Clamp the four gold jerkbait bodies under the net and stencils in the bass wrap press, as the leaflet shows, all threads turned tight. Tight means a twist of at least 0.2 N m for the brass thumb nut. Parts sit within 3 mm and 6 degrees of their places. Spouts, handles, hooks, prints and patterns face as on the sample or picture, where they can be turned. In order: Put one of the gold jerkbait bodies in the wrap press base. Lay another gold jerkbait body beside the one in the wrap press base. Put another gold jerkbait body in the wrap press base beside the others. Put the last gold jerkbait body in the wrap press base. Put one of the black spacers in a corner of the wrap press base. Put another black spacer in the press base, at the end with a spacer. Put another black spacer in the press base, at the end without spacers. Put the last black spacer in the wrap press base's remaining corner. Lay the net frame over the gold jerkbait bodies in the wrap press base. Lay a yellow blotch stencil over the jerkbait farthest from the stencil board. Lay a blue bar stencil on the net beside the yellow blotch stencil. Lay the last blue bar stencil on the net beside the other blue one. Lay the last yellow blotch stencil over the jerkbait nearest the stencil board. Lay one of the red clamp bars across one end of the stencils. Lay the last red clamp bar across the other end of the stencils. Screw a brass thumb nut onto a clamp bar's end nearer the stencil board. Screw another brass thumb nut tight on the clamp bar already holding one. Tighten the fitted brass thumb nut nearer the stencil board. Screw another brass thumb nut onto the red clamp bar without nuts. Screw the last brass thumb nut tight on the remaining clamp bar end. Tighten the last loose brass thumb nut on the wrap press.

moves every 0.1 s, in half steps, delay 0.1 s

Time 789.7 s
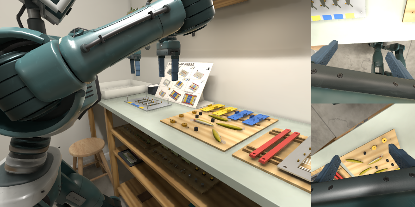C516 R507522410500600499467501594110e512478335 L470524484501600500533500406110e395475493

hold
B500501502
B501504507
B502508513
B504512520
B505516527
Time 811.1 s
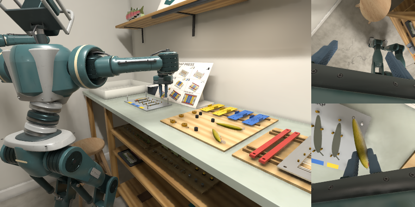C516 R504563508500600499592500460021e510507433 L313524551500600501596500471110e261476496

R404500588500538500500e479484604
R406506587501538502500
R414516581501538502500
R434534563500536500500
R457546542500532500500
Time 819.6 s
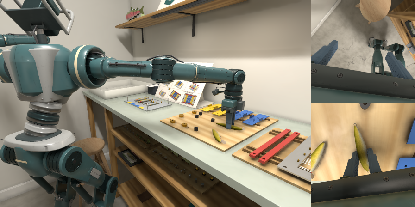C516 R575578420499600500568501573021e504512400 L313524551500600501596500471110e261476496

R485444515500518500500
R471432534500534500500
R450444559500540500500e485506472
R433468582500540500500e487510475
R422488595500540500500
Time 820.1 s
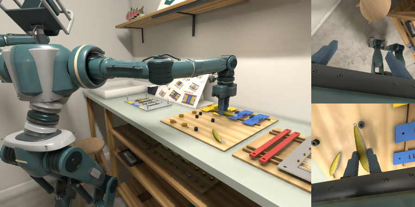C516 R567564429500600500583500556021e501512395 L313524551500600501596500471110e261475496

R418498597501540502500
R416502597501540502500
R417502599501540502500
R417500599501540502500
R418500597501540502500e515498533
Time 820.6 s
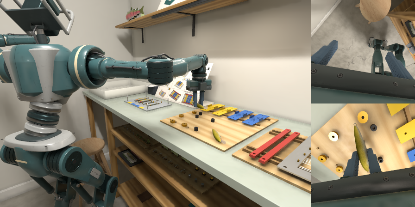C516 R546563455500600499598500522021e501512393 L313524551500600501596500471110e261476496

R418502597501540502500e517500541
R418502597500540500500
R418500597500540500500
R418500597503540501500
R420500596503540501500
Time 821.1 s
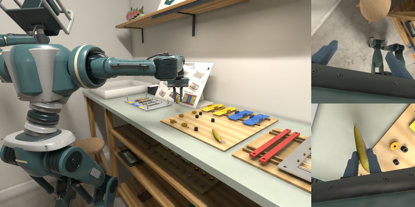C516 R524563480500600499599500486021e506511405 L313524551500600501596500470110e261475496

R420500596500540500500
R420500596500540500500
R420500596501540502500
R420498596501540502500e500484605
R420500596500540500500e493484606
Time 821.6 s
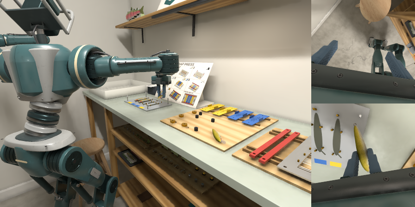C516 R502563506500600499587500451021e510508428 L313524551500600501596500470110e261475496

R422510592500540500500e485486603
R427524583500540500500e481496595
R447534563502536499500e482506571
R466544539503532501500
R486542517501524502500
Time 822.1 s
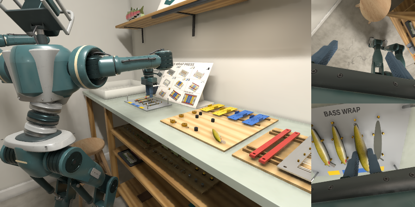C516 R484569527500600499566499424021e507506454 L313524551500600501596500471110e261476496

R497530506500512500500
R500516500500504500500
hold
R502500499
hold
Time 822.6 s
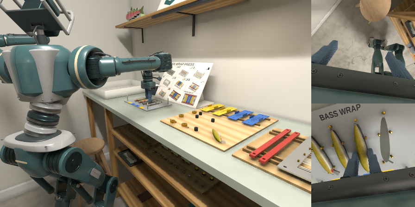C516 R483574528499600499559500419021e506508457 L313524551500600501596500471110e261476496

hold
R500504500500502500500
R500508500
R500510500
R500510500
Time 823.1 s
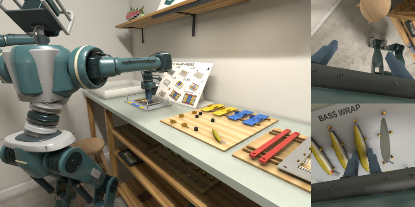C516 R483575528499600499558500419021e506509457 L313524551500600501596500471110e261476496

R500510500
R502510499
R502508499
R500508500
hold
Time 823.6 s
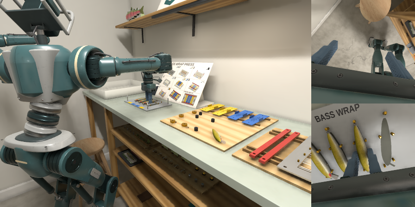C516 R483578528499600499558500419021e506510457 L313524551500600501596500471110e261476496

hold
hold
R500502500500500500510
R500502500500500500509
hold
hold
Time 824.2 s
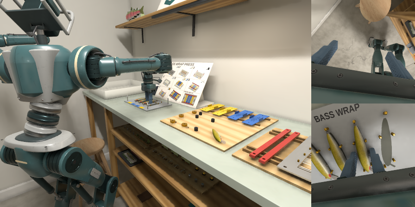C516 R483578528499600499558499419031e506510457 L313524551500600501596500471110e261476496

R500492500
R500476500
R505458488500496500500
R518442465500486500500
R535444438500480500510
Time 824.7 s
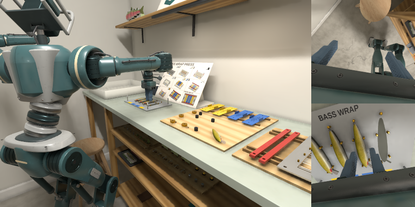C516 R484572526500600499560499420030e506508456 L313524551500600501596500471110e261476496

R548466413500482500500
R556488397500482500500
R560498393500480500500
R560500393498480501500
R559500391498482501500
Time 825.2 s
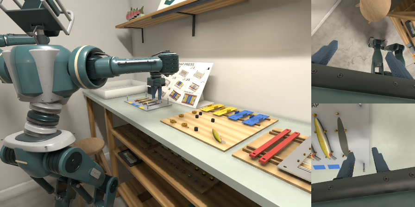C516 R498565501500600500574500432040e510508430 L313524551500600501596500470110e261476496

R559500391500482500500
R561502390499480498500
R560502393499480498500
R560500393500480500500
R560500393498480501500
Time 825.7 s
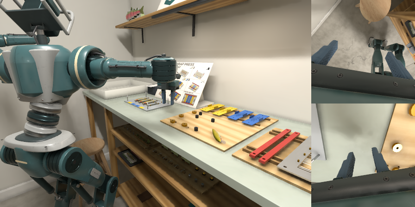C516 R514566472500600500584500446040e504512400 L313524551500600501596500471110e261476496

R559500391498482501500e455518429
R559500391499482498500
R560502393499480498500
R560500393499480498500
R560500393500480500500e462504459
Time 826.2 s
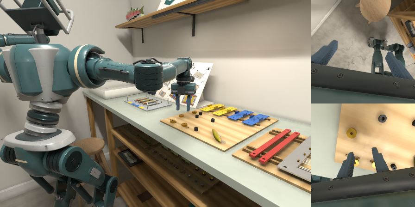C516 R530566443500600500592500462040e492515380 L313524551500600501596500470110e261475496

R559500391500480500500e470506471
R559500391498480501500e477504478
R558502393499480498500e482498483
R559504395499482498500e491498491
R553510405499484498500e499500498
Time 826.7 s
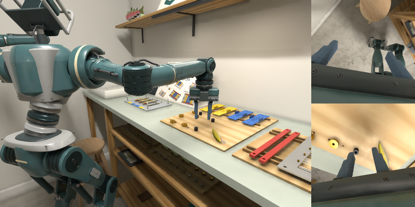C516 R546566415499600500598501479040e484516373 L313524551500600501596500471110e261476496

R542522425499482498500
R528528451499484498500
R514526476500490500500
R503520494500494500500
hold
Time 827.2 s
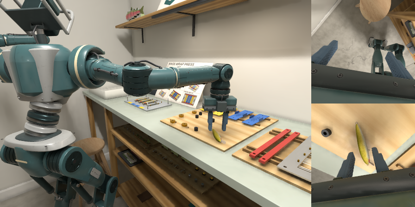C516 R554571400499600500600501491040e484516372 L313524551500600501596500471110e261476496

R500502500
hold
hold
R500512500
R500524500498500501500
R500528500
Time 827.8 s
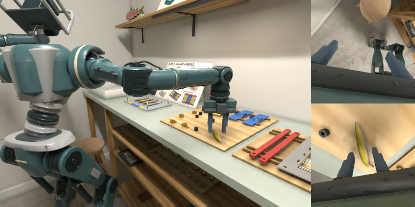C516 R554574400500600500600500492040e484516372 L313524551500600501596500470110e261476496

R500524500
R500514500
hold
hold
R500500500500500500478
hold
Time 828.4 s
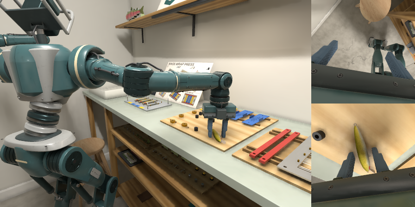C516 R554578400499600500600501491040e484517373 L313524551500600501596500470110e261476496

hold
hold
hold
hold
R500500500500500500495
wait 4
R500484500
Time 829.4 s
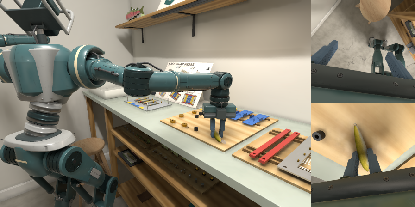C516 R554578400499600500600501491021e484517373 L313524551500600501596500470110e261476496

R497466504500502500500e496500497
R486448525500512500500
R473442551500520500500
R459456579500522500500
R447478599500520500500e505502504
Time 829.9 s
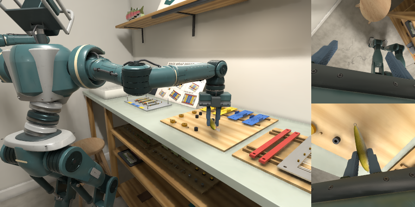C516 R550567407500600499598500482021e484516372 L313524551500600501596500470110e261475496

R442494611500520500500e514506513
R442500611501520502500e518504517
R442500611503520501500e529498528
R442500611503520501500e531500531
R440500612500522500500e539496543
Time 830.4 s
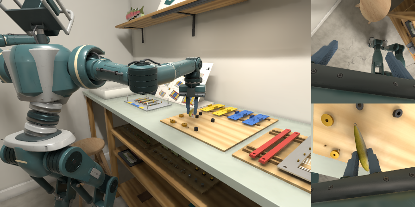C516 R535565436500600499593500464021e487515376 L313524551500600501596500471110e261476496

R442500611500522500500e544492551
R442502611501522502500e546492559
R442500611501520502500
R442498611500520500500
R439500610500522500500
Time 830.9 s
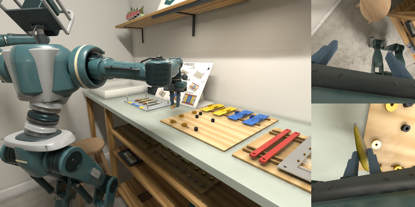C516 R519565466500600499585500447021e499513391 L313524551500600501596500471110e261476496

R439500610503522501500
R441500609503520501500
R444500610501520502500
R444500610500522500500
R443502608502520499500e507484614
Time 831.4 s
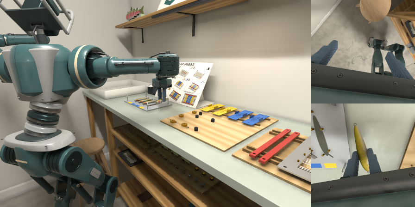C516 R503566495499600499573500432021e509509417 L313524551500600501596500470110e261475496

R444510603502518499500
R456522583500518500500
R469536560500518500500
R483536532503514501500
R494528510503508501500
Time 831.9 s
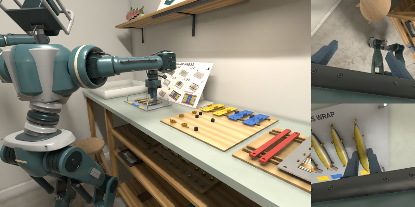C516 R491571517500600499561499420021e509508444 L313524551500600501596500470110e261475496

R501514502
hold
R500500500
hold
hold
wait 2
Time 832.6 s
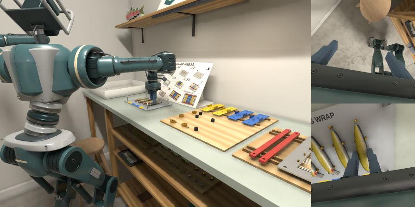C516 R491574518499600500559500419021e509509445 L313524551500600501596500471110e261475496

R499498498
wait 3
R500502500
R500506500498502501500
R500510500
R500512500
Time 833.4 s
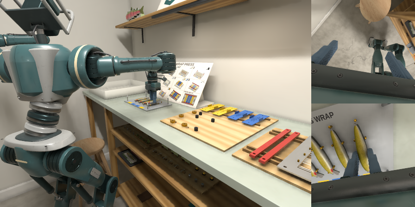C516 R491574517499600499558500419021e509509445 L313524551500600501596500471110e261475496

R500512500
R500512500
R500510500
R500508500
R500506500
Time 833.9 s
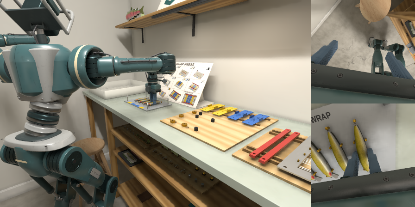C516 R490577517499600499558500419021e509510445 L313524551500600501596500470110e261475496

hold
hold
R500502500500500500510
R500502500500500500509
hold
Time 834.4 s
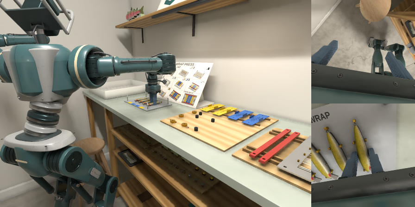C516 R490578517499600499558500419030e509510445 L313524551500600501596500470110e261475496

hold
R500490500
R500474500
R511456487500498500500
R531440465500492500500
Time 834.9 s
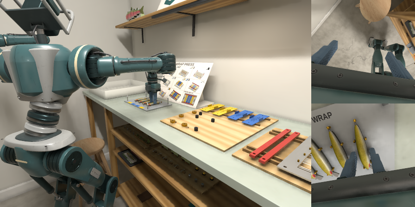C516 R491575517499600499558500419030e509509445 L313524551500600501596500471110e261475496

R552446440500490500503
R572470418500490500500
R581490406500490500500
R585498402500490500500
R584500403499490498500
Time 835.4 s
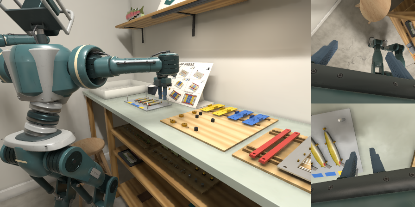C516 R508565498499600500565500424030e510509425 L314524551500600501596500470110e261476496

R585500404499490498500
R585502404500490500500
R585502402500490500500e476512434
R584502403499490498500e476512443
R583502405499492498500e479512452
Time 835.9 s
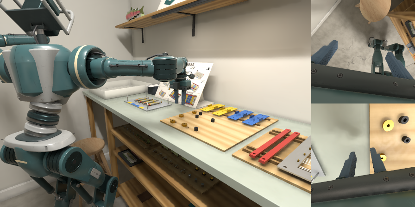C516 R530566472499600500572500431033e505511403 L313524551500600501596500471110e261476496

R576510413500492500500e484506466
R563522427498490501500e487506475
R544528451499492498500
R522528477499494498500
R507520492
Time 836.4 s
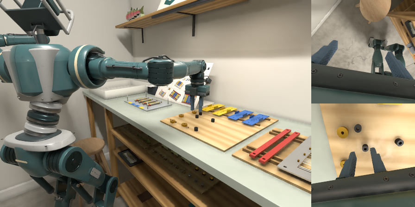C516 R547570454499600500577500436033e501513394 L314524551500600501596500470110e261476496

R502508499
R500502500
hold
hold
R500512500
R500522500
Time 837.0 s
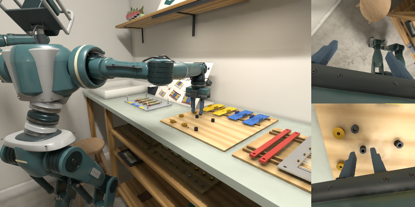C516 R547572453500600499577500437033e501513394 L313524551500600501596500471110e261476496

R500526500
R501522502
R498512501
hold
R500500500
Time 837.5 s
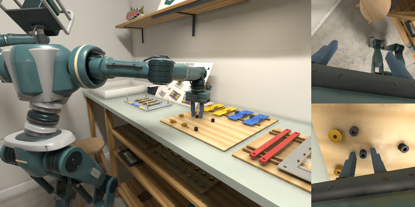C516 R547577453499600499577500437033e501513394 L313524551500600501596500470110e261475496

R500500500502500499475
hold
R500500500
hold
hold
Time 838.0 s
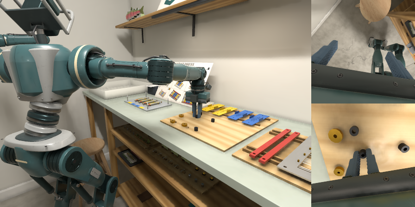C516 R547577453500600500577500437015e501513394 L313524551500600501596500470110e261475496

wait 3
R500484500
R497462504500498500500
R483436516500492500500
R465422532498486501500
R439438556498484501500e507506517
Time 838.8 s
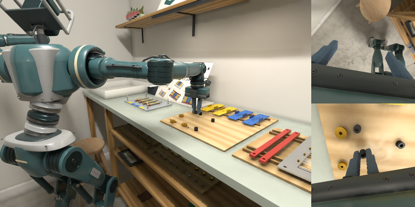C516 R546570455500600500579500439014e501512393 L314524551500600501596500471110e261475496

R418466576500484500500
R408488586500484500500
R404498588499484503500
R403500589501484502500
R404500588501484502500
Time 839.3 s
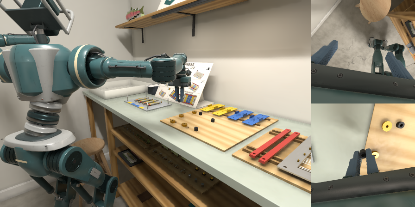C516 R525561474500600499587499451014e505511401 L313524551500600501596500471110e261475496

R404500588501484502500
R404500588501486502500
R404500588500486500500
R404500588500484500500
R404500588501484502500e500482609
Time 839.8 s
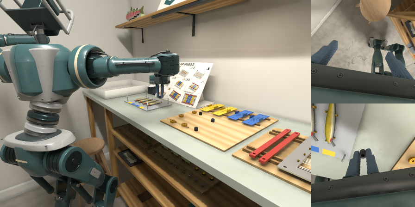C516 R499561497500600499593500464014e510508423 L313524551500600501596500470110e261475496

R404500588501486502500e493480609
R406500587502486499500e482484614
R406500587500484500500e473492614
R406498587501484502500e463492613
R404500588501486502500e454492609
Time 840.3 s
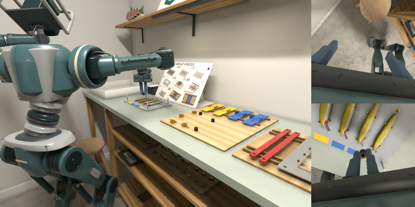C516 R473561520500600499597499478014e507504453 L313524551500600501596500471110e261475496

R404502588502486499500e445494605
R409504583502486499500e436496600
R421508572500488500500
R436514558501490502500
R461518537503490501500
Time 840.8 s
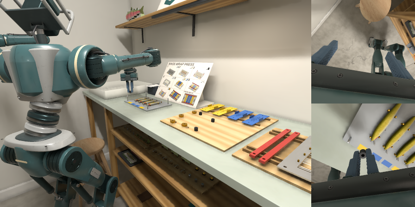C516 R449562542500600498599499490014e492503481 L313524551500600501596500471110e261475496

R482520517502492499500
R496514505
hold
hold
hold
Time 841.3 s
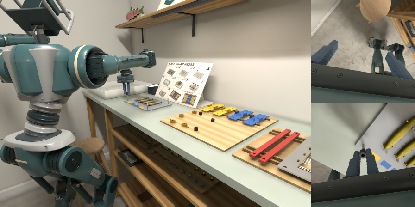C516 R443566548500600499600500495014e487505486 L313524551500600501596500470110e261475496

R502502499501500502500
R502506499
R500508500501500502500
R500510500
R500512500
R502512499
